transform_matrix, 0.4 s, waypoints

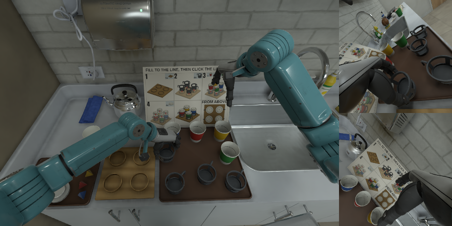R 491 -284 310, 0 0 -100, 100 0 0, 96, tips 15 -12 123, 21 106 124, 4 106 125. L 436 -77 93, 0 1 -100, -26 97 1, 66, tips 15 -6 125, 24 -86 126, 6 -87 125. Base. Head -12 47. Camera 97 -17 676, 67 -14 -73, -21 -98 0
right matrix: -0.001 1.000 0.000 0.491 1.000 0.001 0.001 -0.284 0.001 0.000 -1.000 0.310; gripper: 0.096; thumb: 0.015 -0.012 0.123; index: 0.021 0.106 0.124; middle: 0.004 0.106 0.125
left matrix: -0.966 -0.259 0.003 0.436 -0.259 0.966 0.006 -0.077 -0.005 0.005 -1.000 0.093; gripper: 0.066; thumb: 0.015 -0.006 0.125; index: 0.024 -0.086 0.126; middle: 0.006 -0.087 0.125
base: 0.000 0.000 0.000
head: -0.210 0.820

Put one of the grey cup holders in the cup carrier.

right matrix: -0.001 1.000 0.000 0.491 1.000 0.001 -0.001 -0.284 -0.001 0.000 -1.000 0.310
left matrix: -0.649 -0.761 0.002 0.449 -0.761 0.649 0.001 -0.017 -0.002 0.000 -1.000 0.099; gripper: 0.051; thumb: 0.016 -0.026 0.124; index: 0.023 -0.076 0.125; middle: 0.006 -0.076 0.124
head: -0.209 0.819
